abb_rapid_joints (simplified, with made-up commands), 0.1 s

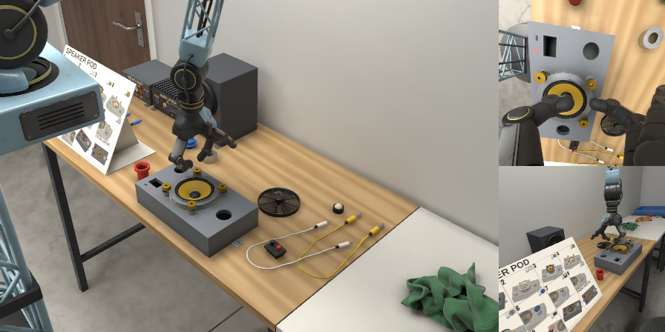R joints 5 61 15 129 53 -15 -61, 484 77 140, 0 2 -100, 98 19 0, 23, tips 0 -25 158, 30 125 157, 0 22 160, -30 125 157. Torso joints 883. Base. Camera -168 -977 996, 51 64 -58, 78 -62 0
MoveAbsJ [5.1,61.1,14.7,128.6,53.3,-14.8,-61.4], v10, fine, tool0;
g_MoveTo 23.5;
Set_thumb [0.0,-24.5,157.8];
Set_index [30.3,124.8,156.9];
Set_middle [0.0,22.3,160.1];
Set_ring [-30.3,124.6,156.7];
Set_torso [882.9];
Set_base [0.0,0.0,0.0];

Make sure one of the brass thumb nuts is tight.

MoveAbsJ [-2.1,61.6,9.3,125.9,48.4,-10.2,-75.0], v300, fine, tool0;
g_MoveTo 23.2;
Set_thumb [0.0,-25.0,157.8];
Set_index [30.3,124.4,157.2];
Set_middle [0.0,22.5,160.2];
Set_ring [-30.3,124.7,156.6];
